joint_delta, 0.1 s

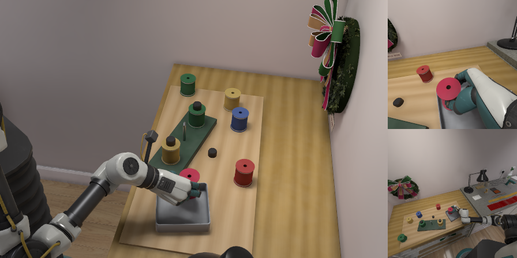R joints -18 32 117 -14 -63 118, 418 -421 976, 67 13 -73, 19 -98 0, 21, tips 15 28 124, 23 64 125, 7 64 125, -10 41 61, -22 40 55. Torso joints 446. Base. Camera -198 -976 1945, 55 49 -67, 69 -73 3

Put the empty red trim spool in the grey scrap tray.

R499493490494511500485t500503499i501499499m500498499r500500500l500500500 B500500500
